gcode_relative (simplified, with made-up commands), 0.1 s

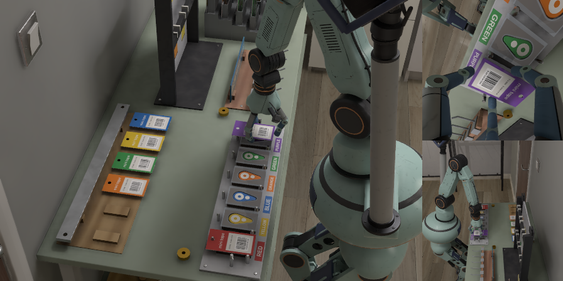R 221 -132 862, 0 1 -100, 100 1 0, 74, tips 0 -45 147, 40 22 147, -40 22 147. Base. Camera 87 1254 2121, 15 -71 -68, -98 -20 0

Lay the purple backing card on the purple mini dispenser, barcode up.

G91 G1 X-0.6 Y-0.6 Z-0.2 A0.0 B0.0 C0.0 S72.2
